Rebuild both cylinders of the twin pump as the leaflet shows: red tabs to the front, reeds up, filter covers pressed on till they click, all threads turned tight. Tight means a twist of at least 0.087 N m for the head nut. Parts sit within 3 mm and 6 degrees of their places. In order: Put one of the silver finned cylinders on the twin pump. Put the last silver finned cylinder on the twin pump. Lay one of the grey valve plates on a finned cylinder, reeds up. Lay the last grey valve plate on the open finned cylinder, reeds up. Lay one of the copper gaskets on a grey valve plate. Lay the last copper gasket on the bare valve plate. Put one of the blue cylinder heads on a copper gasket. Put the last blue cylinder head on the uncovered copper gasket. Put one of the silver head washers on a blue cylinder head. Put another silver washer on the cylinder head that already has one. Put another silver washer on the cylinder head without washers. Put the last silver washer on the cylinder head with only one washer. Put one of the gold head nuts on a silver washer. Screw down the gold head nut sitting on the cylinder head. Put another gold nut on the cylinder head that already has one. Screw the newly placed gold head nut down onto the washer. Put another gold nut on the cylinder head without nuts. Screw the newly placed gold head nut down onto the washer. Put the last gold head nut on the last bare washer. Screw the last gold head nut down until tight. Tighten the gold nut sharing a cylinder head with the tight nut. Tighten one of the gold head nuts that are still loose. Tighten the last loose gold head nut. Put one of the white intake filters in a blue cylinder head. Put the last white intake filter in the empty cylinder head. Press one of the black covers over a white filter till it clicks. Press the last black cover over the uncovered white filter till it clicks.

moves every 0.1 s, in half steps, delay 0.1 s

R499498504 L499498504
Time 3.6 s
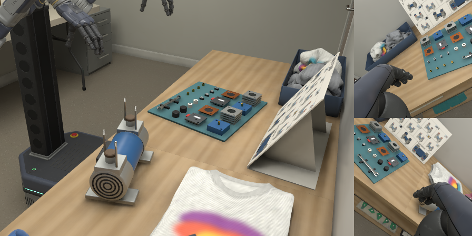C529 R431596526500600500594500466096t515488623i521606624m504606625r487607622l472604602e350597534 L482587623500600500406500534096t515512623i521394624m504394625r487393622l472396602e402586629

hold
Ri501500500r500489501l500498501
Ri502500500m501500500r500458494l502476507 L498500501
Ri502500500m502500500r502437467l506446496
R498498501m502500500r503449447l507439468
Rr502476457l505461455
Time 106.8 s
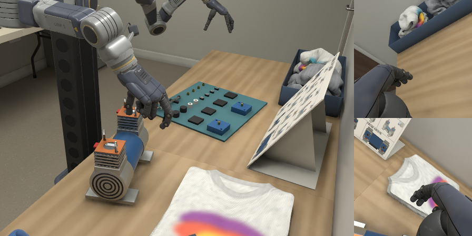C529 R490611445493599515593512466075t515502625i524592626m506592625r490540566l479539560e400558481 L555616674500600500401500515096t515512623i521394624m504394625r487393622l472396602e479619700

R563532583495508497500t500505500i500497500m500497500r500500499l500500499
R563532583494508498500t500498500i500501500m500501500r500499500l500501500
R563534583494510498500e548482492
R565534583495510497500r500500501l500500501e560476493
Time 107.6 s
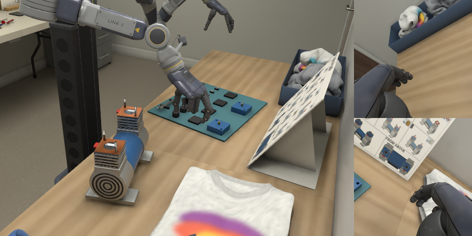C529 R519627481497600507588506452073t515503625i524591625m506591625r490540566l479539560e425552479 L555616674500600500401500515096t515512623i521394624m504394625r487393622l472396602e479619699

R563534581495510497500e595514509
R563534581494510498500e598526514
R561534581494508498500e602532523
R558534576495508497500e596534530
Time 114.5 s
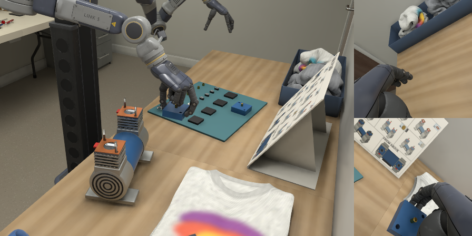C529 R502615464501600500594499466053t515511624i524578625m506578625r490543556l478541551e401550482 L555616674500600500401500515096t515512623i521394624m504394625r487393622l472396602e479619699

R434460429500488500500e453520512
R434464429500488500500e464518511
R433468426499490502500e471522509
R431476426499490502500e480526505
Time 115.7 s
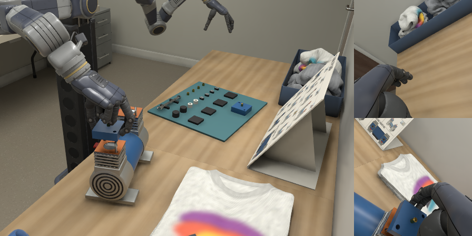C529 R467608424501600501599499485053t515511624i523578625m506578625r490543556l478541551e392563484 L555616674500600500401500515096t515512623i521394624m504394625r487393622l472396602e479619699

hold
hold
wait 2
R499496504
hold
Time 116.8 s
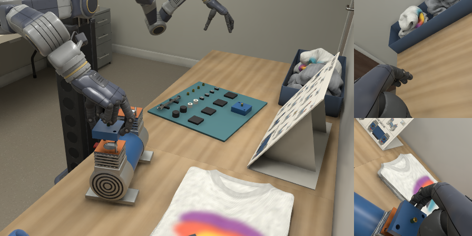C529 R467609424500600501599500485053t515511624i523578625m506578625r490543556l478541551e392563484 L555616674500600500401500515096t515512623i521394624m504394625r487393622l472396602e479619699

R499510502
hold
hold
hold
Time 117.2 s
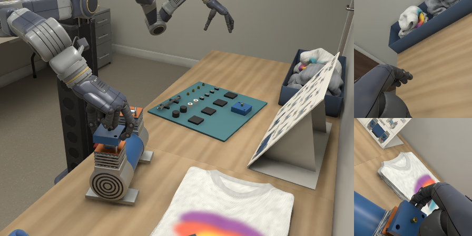C529 R467611424500600501599500484053t515511624i523578625m506578625r490543556l478541551e392564484 L555616674500600500401500515096t515512623i521394624m504394625r487393622l472396602e479619699

R499510504
R499522502
R498524501t502524497
R498520501
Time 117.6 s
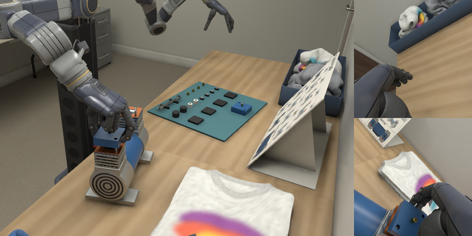C529 R467614424500600501599500484053t515511624i523578625m506578625r490543556l478541551e392567484 L555616674500600500401500515096t515512623i521394624m504394625r487393622l472396602e479619699

R497512503
hold
R499498502
hold
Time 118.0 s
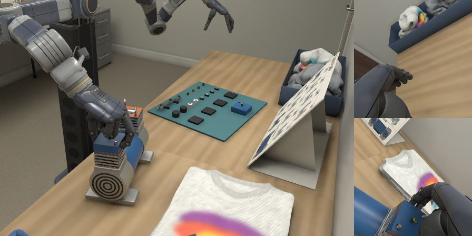C529 R467617424500600501599500484053t515511624i523578625m506578625r490543556l478541551e391568484 L555616674500600500401500515096t515512623i521394624m504394625r487393622l472396602e479619699

Rt501518498i499491499m500491498
Rt500506500i500497500m500497500
Rt500499500i500501500m500501500
Rt500498500i500502500m500502500
Rt500497500i500504500m500503500
Rt500497500i500504500m500504500
Rt500492500i500511500m500511500r500498503l500499504
Rt500495500r500497504l500499503
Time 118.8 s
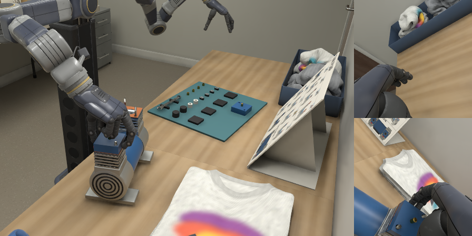C529 R467617424500600501599500484062t515506625i524583626m506583626r490543556l478541551e392568484 L555616674500600500401500515096t515512623i521394624m504394625r487393622l472396602e479619699

Rr500499505l501498506
Rr500499503l500500503
Rl500500503
Rr500500502l500500502
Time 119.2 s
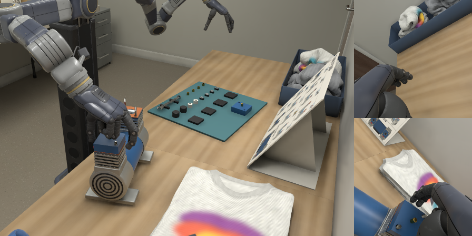C529 R467617424500600501599500484075t515502625i524591626m506591625r490540562l478540557e392568484 L555616674500600500401500515096t515512623i521394624m504394625r487393622l472396602e479619699

R498494501r500500502
R499468504r500500502e501482498
R506442510r500500502l501500501e497468503
R529444539500504500500r500500502e493464504
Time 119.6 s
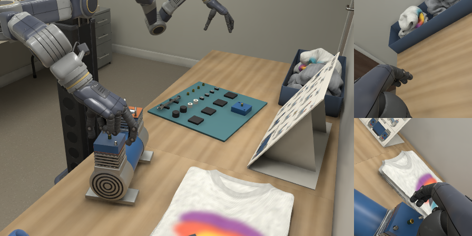C529 R468610425500600501599500484075t515502624i524591626m506591625r490540564l478540558e391564484 L555616674500600500401500515096t515512623i521394624m504394625r487393622l472396602e479619699

R552460568500506500500r500500502e487462509
R565478583500508500500l500499501
R568492586500510500500
R570500587500508500500e508470500
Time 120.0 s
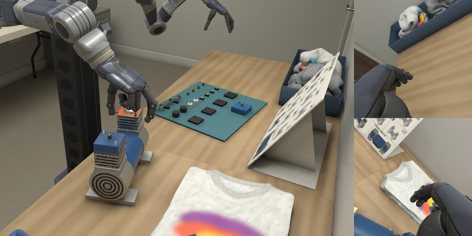C529 R481605441500600500598500478075t515502624i523591626m506591625r490540566l479539560e390557485 L555616674500600500401500515096t515512623i521394624m504394625r487393622l472396602e479619699

R568504586500508500500e522464495
R568510586500510500500e526464495
R568516586501510498500e539464492
R568520586501508498500e547480488
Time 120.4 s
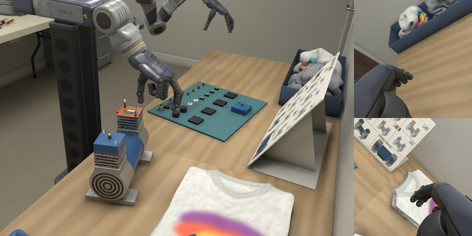C529 R499608462500600500596500471075t515502625i523591626m506591625r490540566l479539560e396549484 L555616674500600500401500515096t515512623i521394624m504394625r487393622l472396602e479619699

R566524586500508500500e550502482
R565526583500510500500e560520479
R565528582501510498500
R567530582501510498500
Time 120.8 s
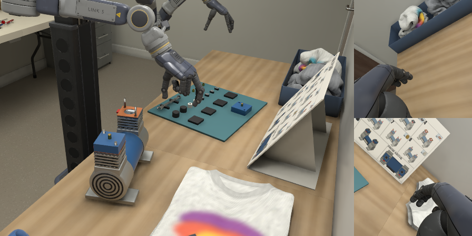C529 R512613478500600500594500465075t515502625i523591626m506591625r490540566l479539560e409550480 L555616674500600500401500515096t515512623i521394624m504394625r487393622l472396602e479619699

R567530584500510500500
R565530583500508500500e596502497
R565528582501508498500
R565528582501510498500
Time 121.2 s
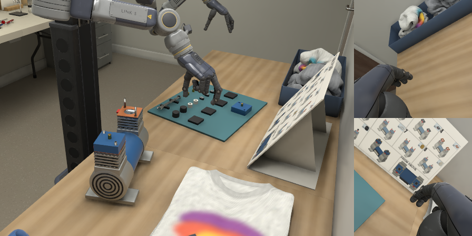C529 R527620496500600500591500459075t515502625i523591626m506591625r490540566l479539560e430552479 L555616674500600500401500515096t515512623i521394624m504394625r487393622l472396602e479619699

R565530582500510500500e611522519
R565530582500510500500e607522526
R565530582499510498500e606524537
R565530583498508499500e604524546
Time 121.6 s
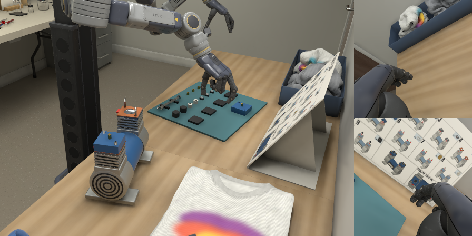C529 R542627514500600500588500452075t515502625i523591626m506591625r490540566l479539560e453557484 L555616674500600500401500515096t515512623i521394624m504394625r487393622l472396602e478619699

R565528583500508500500e601530556
R565530582501508498500e593534562
R565530582501508498500e589530571
R563530581500510500500e581528577
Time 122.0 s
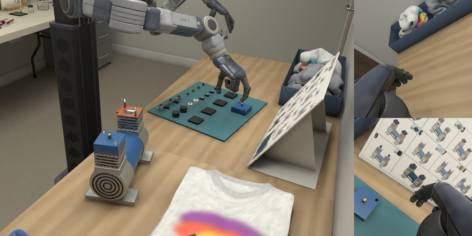C529 R557634532500600500585500447075t515502625i523591626m506591625r490540566l479539560e474563498 L555616674500600500401500515096t515512623i521394624m504394625r487393622l472396602e479619699

R558530576500508500500e571532581
R545530557501506498500e552528568
R528526536
R510516515501502498500
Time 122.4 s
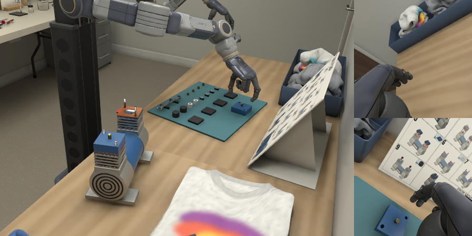C529 R568642546500600500582500443075t515502625i523591626m506591625r490540566l479539560e486568512 L555616674500600500401500515096t515512623i521394624m504394625r487393622l472396602e478619699

R501506502
hold
hold
hold
hold
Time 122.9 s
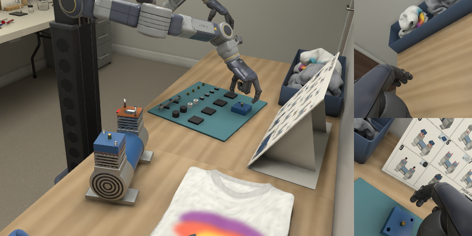C529 R568642546500600500582500443075t515502625i523591626m506591625r490540566l479539560e486569513 L555616674500600500401500515096t515512623i521394624m504394625r487393622l472396602e478619699

hold
R497498497
hold
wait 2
R496514499
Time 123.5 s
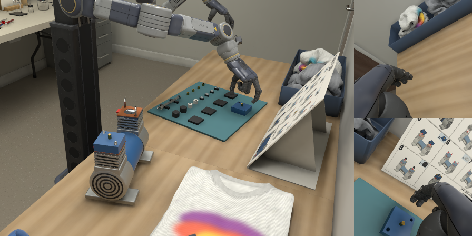C529 R568642546500600500582500443075t515502625i523591626m506591625r490540566l479539560e486569513 L555616674500600500401500515096t515512623i521394624m504394625r487393622l472396602e478619699

R496530499
R496538499
R498538499
R499532498
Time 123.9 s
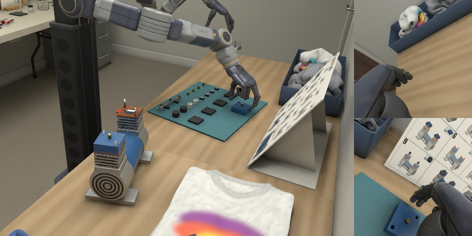C529 R568651546500600500582500443075t515502625i523591626m506591625r490540566l479539560e486574514 L555616674500600500401500515096t515512623i521394624m504394625r487393622l472396602e478619699

R496524499
R496512499e501502502
hold
R498498499
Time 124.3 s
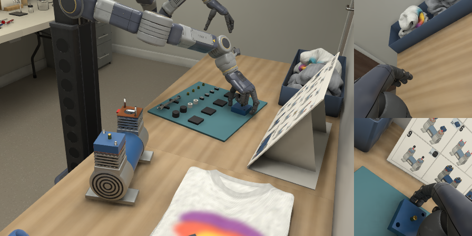C529 R567653546500600500582500443075t515502625i523591626m506591625r490540566l479539560e486575514 L555616674500600500401500515096t515512623i521394624m504394625r487393622l472396602e479619699

hold
Rt500504500i500497500m500496500
Ri500496500m500495500
Rt500504500i500496500m500495500
Rt500504500i500496500m500495500
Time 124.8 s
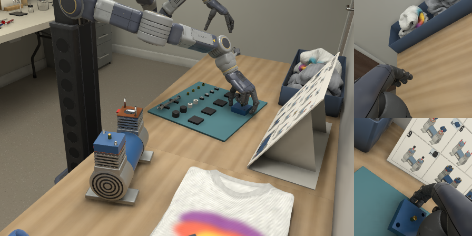C529 R568653546500600500582500443068t515505625i523588626m506587625r490540566l479539560e486575514 L555616674500600500401500515096t515512623i521394624m504394625r487393622l472396602e479619699

Rt500504500i500496500m500495500
Rt500504500i500496500m500495500
Rt500504500i500496500m500495500
Rt500504500i500496500m500500499
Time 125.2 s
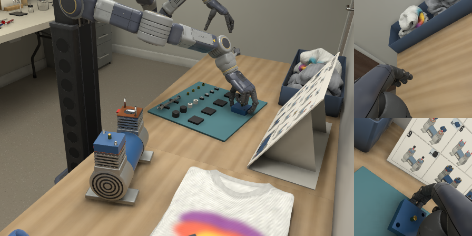C529 R568653545500600500582500443059t515509625i523584626m506582626r490540566l479539560e486575514 L555616674500600500401500515096t515512623i521394624m504394625r487393622l472396602e479619699

Rt500504500i500495500m500501500
Rt500499500i500495500
Rt500504500i500498500m500497500
Rt501513499i500495499m500493499r500500498l500501498
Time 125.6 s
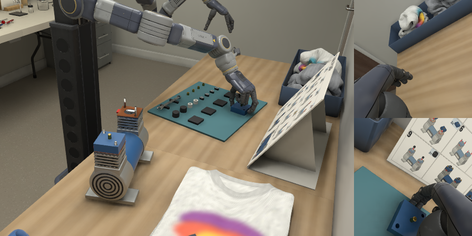C529 R568653546500600500582500443056t515510625i524580626m506581625r490540566l479539560e486575514 L555616674500600500401500515096t515512623i521394624m504394625r487393622l472396602e479619699

Rt502522497i499492499m500490498r500500497l501500497
Rt502523497i499490499m500490498l501501497
Rt501523496i499488498m500488497r500500497l501501497
Rr500500497
Rl500500498
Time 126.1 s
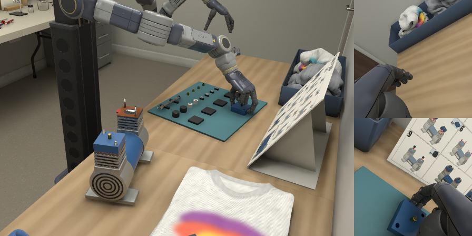C529 R568653546500600500582500443053t515512624i524580625m506580625r490540561l479540555e486575514 L555616674500600500401500515096t515512623i521394624m504394625r487393622l472396602e479619699

Ri499488499r500500497l500500498
hold
R498494499r500501497l500501498
R495478497
R488460491498498499500
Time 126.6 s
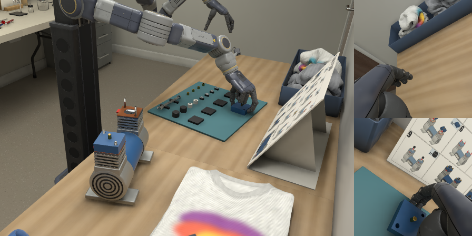C529 R567652545500600500582500443053t515512624i524580625m506580625r490541558l479541553e486574514 L555616674500600500401500515096t515512623i521394624m504394625r487393622l472396602e479619699

R464448472498494499500r499501499l500501498
R442444453500492500500e451458429
R429444442502492501500e440454422
R425448439502490501500r500501499e427458425
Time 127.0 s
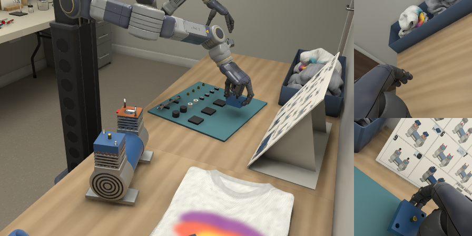C529 R555639535501600500585499448053t515512624i524580625m506580625r490542557l478542551e477566501 L555616674500600500401500515096t515512623i521394624m504394625r487393622l472396602e479619699

R425450439500490500500e421460431
R425452439500490500500e418462441
R423452440499488502500e411460447
R423450438501488502500e401458453
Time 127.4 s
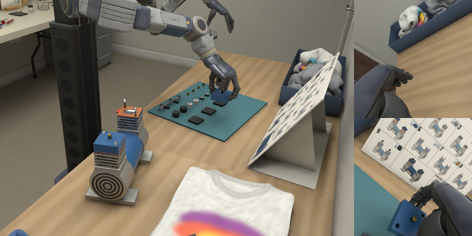C529 R539628522501600499589499455053t515512624i524580625m506580625r490542556l478542551e458557487 L555616674500600500401500515096t515512623i521394624m504394625r487393622l472396602e478619699

R425450439502490501500e398460463
R425450439500490500500e391482467
R425452441499490502500e385500472
R425452441499490502500e387510482
